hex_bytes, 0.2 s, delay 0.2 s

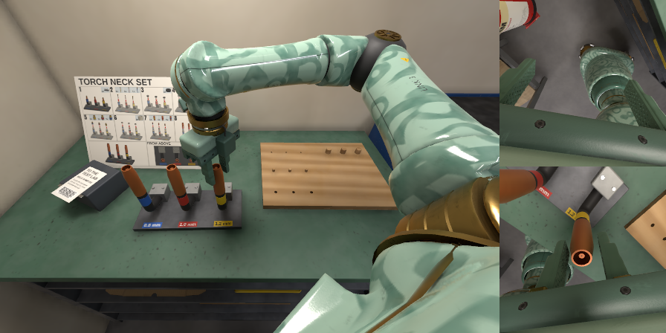R -71 323 315, 0 100 0, 58 0 81, 37. L -408 212 -47, 0 100 0, 77 0 64, 110. Base. Head -40 44. Camera 511, 0 69 72, 100 0 0

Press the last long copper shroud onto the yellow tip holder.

75A75068E8038078014DB800800800800800800000800800800800800
